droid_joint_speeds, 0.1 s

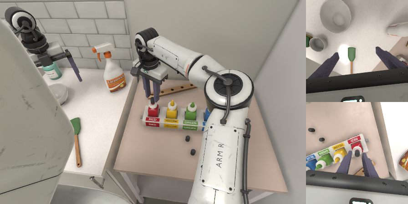R joints 109 15 -107 63 -69 88 76, 566 -104 1024, 0 0 -100, 52 86 0, 35. L joints 110 38 -93 73 -78 104 -104, 537 262 1098, 0 0 -100, 64 -77 0, 128. Torso joints 370. Base. Camera 98 -192 1538, 64 12 -76, 12 -99 -6

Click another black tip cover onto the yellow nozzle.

[0.25, 0.48, 0.04, 0.64, 0.04, 0.09, 0.17, 0.72, 0.00, -0.01, 0.00, -0.01, 0.00, 0.00, -0.01, 0.00, -0.001, 0.000, 0.000, 0.00]
